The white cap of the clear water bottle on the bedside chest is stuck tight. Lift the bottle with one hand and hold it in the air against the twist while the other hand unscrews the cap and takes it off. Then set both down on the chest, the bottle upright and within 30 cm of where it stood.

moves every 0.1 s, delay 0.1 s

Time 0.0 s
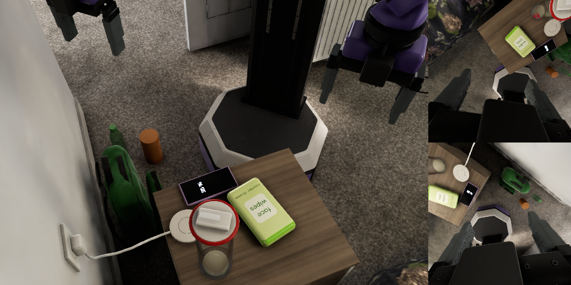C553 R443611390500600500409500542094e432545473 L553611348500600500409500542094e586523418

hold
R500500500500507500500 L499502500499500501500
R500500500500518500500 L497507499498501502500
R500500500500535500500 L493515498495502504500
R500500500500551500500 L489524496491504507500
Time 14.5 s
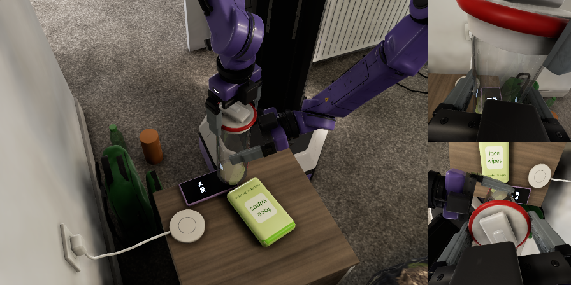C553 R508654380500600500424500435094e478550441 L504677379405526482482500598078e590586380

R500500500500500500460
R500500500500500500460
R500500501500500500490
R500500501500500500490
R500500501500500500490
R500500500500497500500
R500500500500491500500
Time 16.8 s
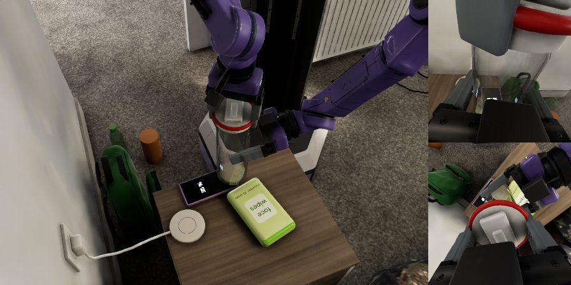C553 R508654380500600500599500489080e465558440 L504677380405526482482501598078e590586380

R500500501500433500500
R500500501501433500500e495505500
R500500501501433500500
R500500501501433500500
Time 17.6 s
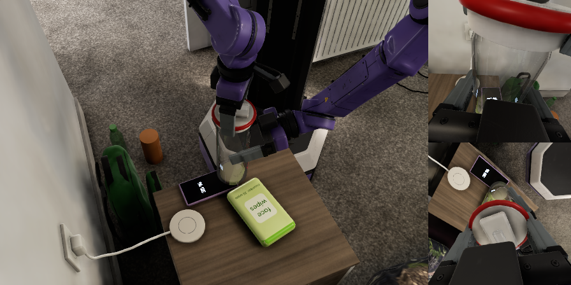C553 R508654380500600499514501599080e461562440 L504677379405526482482501598078e590586380

R500500500501433501500
R500500500500433501500
R500500501500433500500
R499500501500433500500
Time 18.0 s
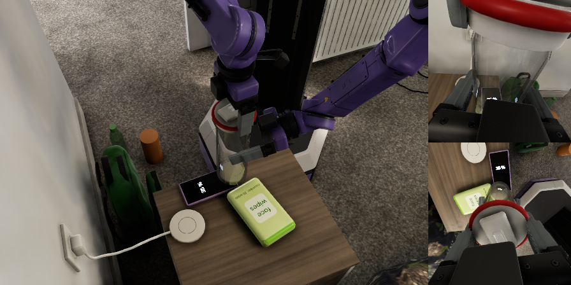C553 R508654380500600500441500581080e460563439 L504677379405526482482500598078e590586380

R499500501500438500500
R500500500500446500500e500501500
R500498500500461501500
R500494500500477501500
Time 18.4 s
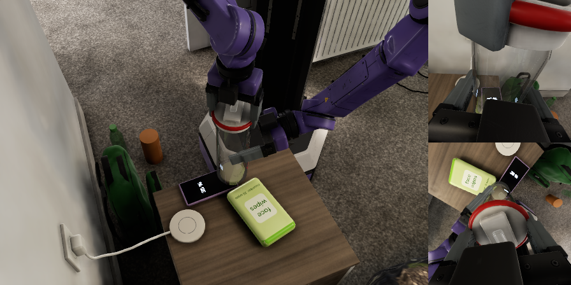C553 R508654380501600500403501525080e459564439 L504677379405526482482500598078e590586380

R500487500
R500480500
R500478500
R500480500
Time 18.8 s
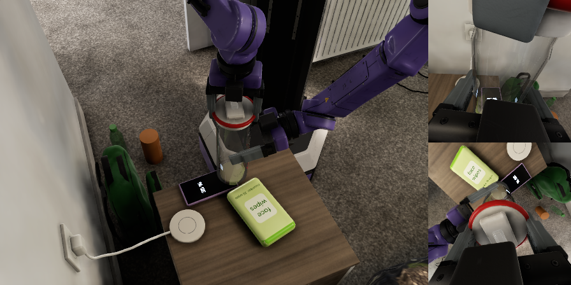C553 R508649380500600500401500511080e459561441 L504677379405526482482500598078e590586380

R501486500
hold
R500497500
hold
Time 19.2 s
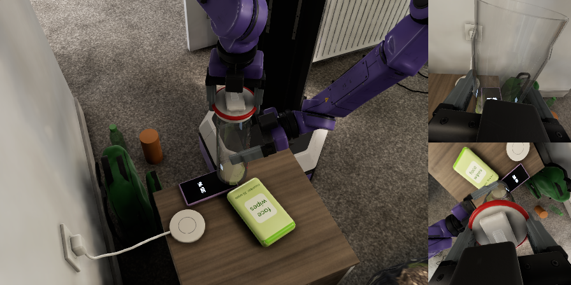C553 R508645380500600500401500511080e459559441 L504677379405526482482500598078e590586380

hold
L500500494
L501500485500499500500
L503501471500497500500
L504502457500495500500
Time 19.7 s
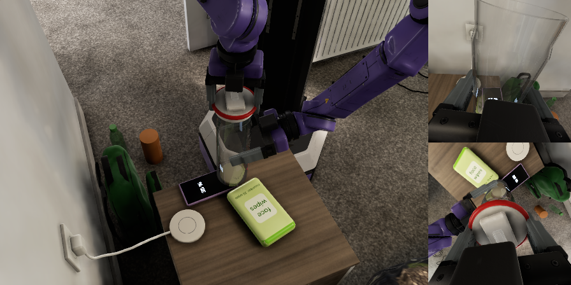C553 R508645380500600500401500511080e459559441 L504677377405526482481500598078e590586380

R503505501500501499500 L505502443500494500500
R507511502 L506502433500493500500
R514522504500503498500e502506498 L507502428500492500500e498507500
R521532505499504498500e508516491 L507503426500491500500
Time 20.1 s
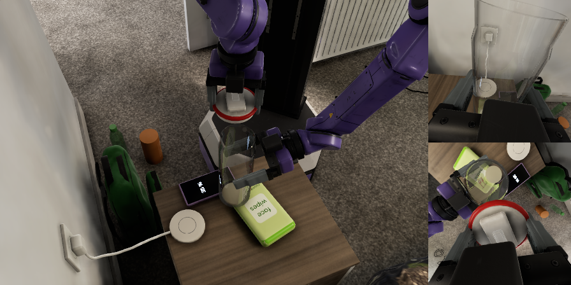C553 R509647380501600500401501512080e459561440 L505678358406526476475500597078e589587380

R528543507499505497500e511524488 L508503426500491499500
R533551508498506497500e515530486 L507503427500491500500
R535555509498506496500e518533486 L507507432500492499500
R537556510498506496500 L506512440500493500500
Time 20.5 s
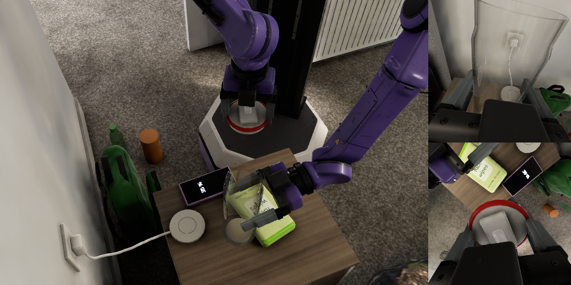C553 R518662382503600499402504518080e464570436 L507679333409526467466500594078e586593381

R537556510498506496500 L505519455500495500500
R537556509498506496500 L503524470500496500500
R537557509498506496500 L502525484
R536557509498507496500 L501522494
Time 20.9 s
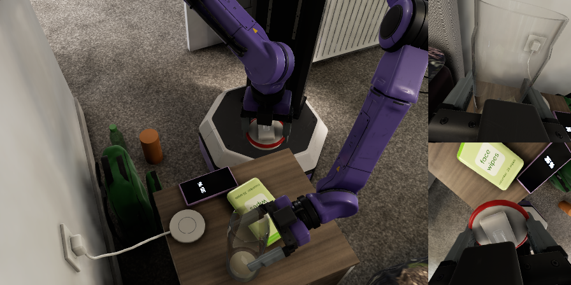C553 R530681385507600497403508525080e472583432 L509685318411526463461499592078e581605384

R534556508497506496500 L500516499
R530554507497505497500e521551503 L500510501
R523552506498504497500e515554507
R516550504e513554511
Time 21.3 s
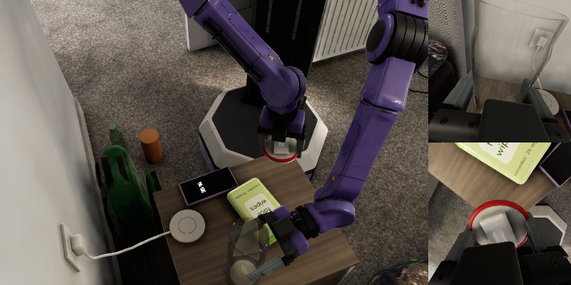C553 R541699388511599494406512531080e480599433 L509690317411526462460500592078e580610386

R508546502499502499500e512548513
R504541501
R501533501
R499525501
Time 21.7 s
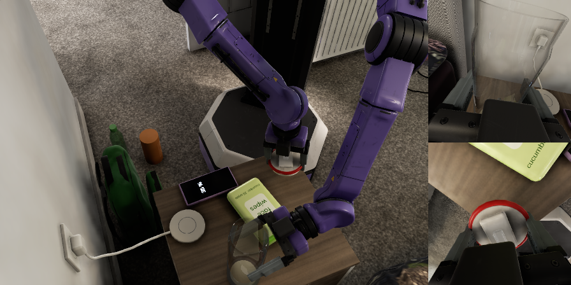C553 R545714389512599494407514533080e485614437 L509690317411526462460500592078e580610386

R499516500
R500509500
L500500500
hold
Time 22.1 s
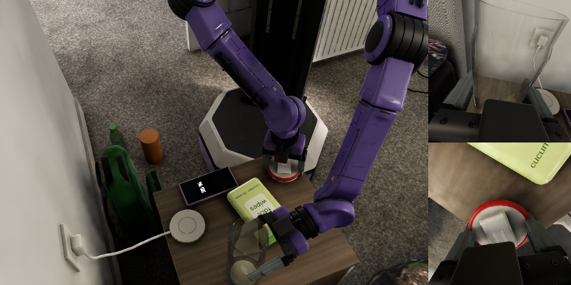C553 R545720389512599493407514533080e487617438 L509690317411526462460500592078e580610386

hold
R499500500500500500514 L500501500500500500517
hold
hold
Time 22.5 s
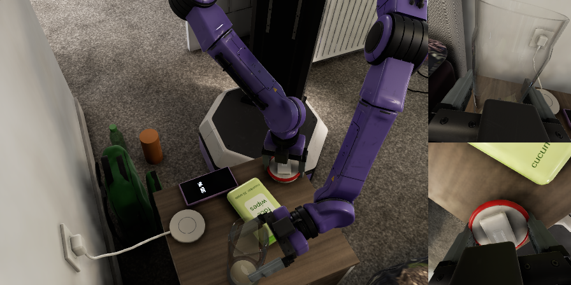C553 R545720389512599493407514533094e487617438 L509691317411526462460500592094e580611386

hold
hold
hold
R500499500
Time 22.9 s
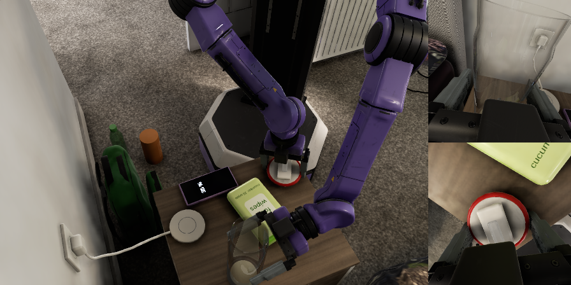C553 R544720389512599493407514533094e487617438 L509691317411526462460500592094e580611386

R500496500 L503499502
R500491500 L509499504
R500482500 L518498508
R499473501 L526498511
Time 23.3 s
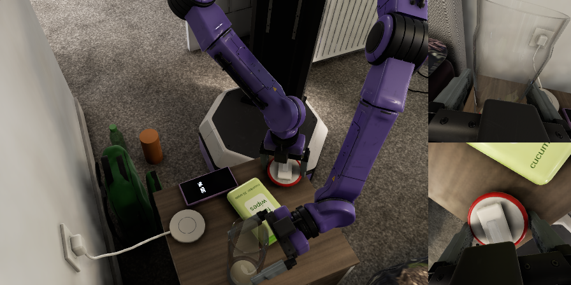C553 R544718389512599493407514533094e485615437 L510691318411526462460500592094e582609385

R498464501 L533495514
R497458502 L538494517
R497454502 L542490519e534473492
R497453502 L543489519
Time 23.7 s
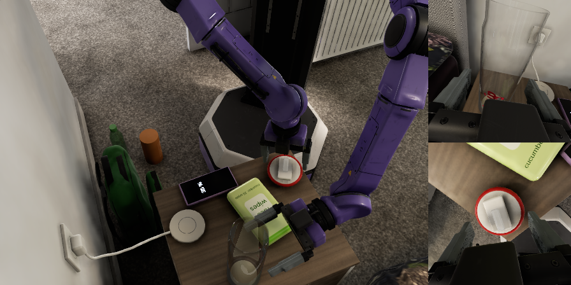C553 R544706389512599493407514533094e479605434 L522689323411526461460500592094e590601382

R498460502 L536489516
R499470501 L526492513
R499483501 L515495508
R499492500
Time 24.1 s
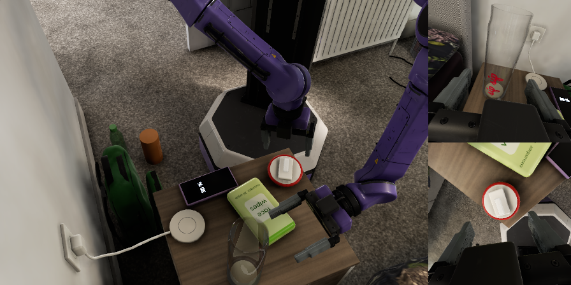C553 R543694390512599493407514533094e475597433 L533686328411526461460500592094e598595381

hold
hold
hold
hold
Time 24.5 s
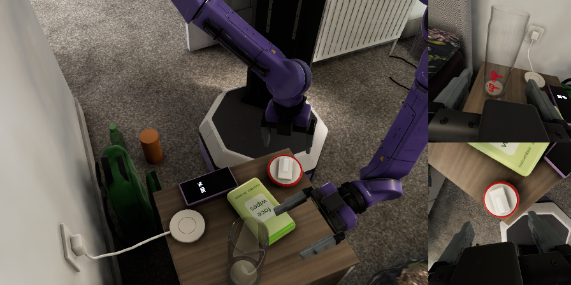C553 R543693390512599493407514533094e475597433 L534686328411526462460500592094e599595381

hold
hold
hold
hold
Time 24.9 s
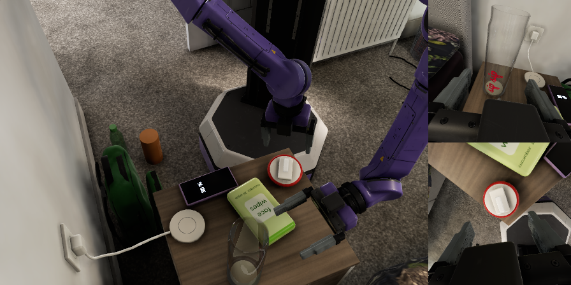C553 R543693390512599493407514533094e475597433 L534686328411526462460500592094e599595381

hold
hold
hold
hold
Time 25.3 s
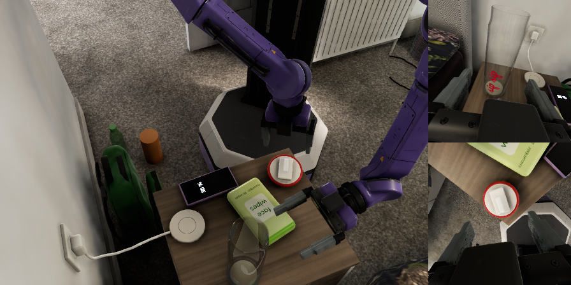C553 R543693390512599493407514533094e475597433 L534686328411526462460500592094e599595381

done
